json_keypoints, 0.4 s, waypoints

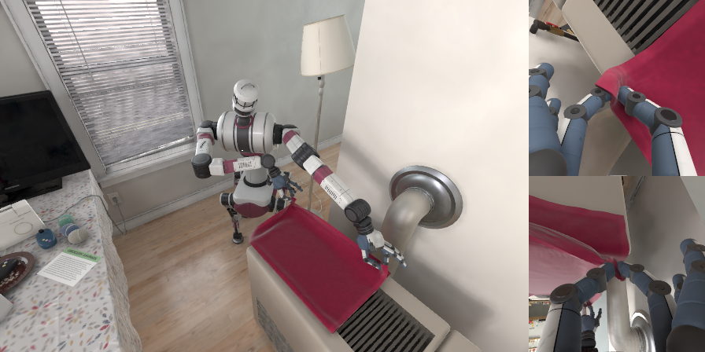R 488 287 794, 20 54 -82, -93 37 2, 0, tips 0 -10 143, 23 78 145, 0 5 147, -23 78 145. L 825 660 791, 37 47 -80, 4 -87 -49, 0, tips 0 8 144, 23 -77 145, 0 -4 147, -23 -78 145. Camera 1455 346 1615, -80 -16 -57, -18 98 -3
{"right": {"points": [464.3, 221.8, 892.1, 497.3, 283.3, 794.1, 478.8, 290.8, 794.5], "thumb": [0.0, -9.7, 143.4], "index": [23.0, 78.0, 145.3], "middle": [0.0, 5.3, 147.4], "ring": [-23.0, 78.0, 145.3]}, "left": {"points": [781.3, 603.8, 887.5, 825.8, 651.0, 786.0, 825.0, 668.5, 795.8], "thumb": [0.0, 8.4, 143.7], "index": [23.0, -77.4, 145.0], "middle": [0.0, -4.1, 147.4], "ring": [-23.0, -78.1, 144.8]}}

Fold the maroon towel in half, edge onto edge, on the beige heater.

{"right": {"points": [453.0, 229.4, 864.9, 484.2, 294.1, 768.2, 465.1, 300.1, 768.1], "thumb": [0.0, 17.0, 127.3], "index": [23.0, 77.9, 145.3], "middle": [0.0, -38.4, 111.7], "ring": [-23.0, 77.9, 145.4]}, "left": {"points": [777.2, 612.4, 863.1, 814.7, 662.5, 760.2, 814.6, 679.6, 770.4], "thumb": [0.0, -20.1, 126.1], "index": [23.0, -77.5, 145.0], "middle": [0.0, 40.0, 111.2], "ring": [-23.0, -78.5, 144.9]}}
